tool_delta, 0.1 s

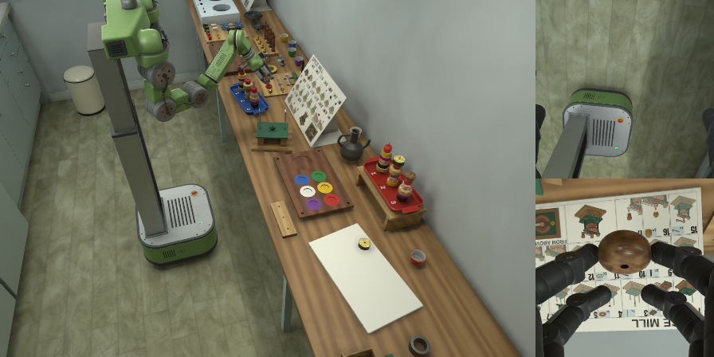R 3 1030 1715, 56 82 11, -19 0 98, 35, tips 18 -25 147, 18 26 147, -18 21 146, -18 -19 146. L -697 1133 2324, 0 100 0, 93 0 38, 126, tips 18 74 147, 18 -74 147, -18 -74 147, -18 74 147. Base. Camera 2141, 0 71 70, 100 0 0

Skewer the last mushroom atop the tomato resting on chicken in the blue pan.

R528552508491500487485t500504499i500493499m500500500r500500500 L501500500 B500500500
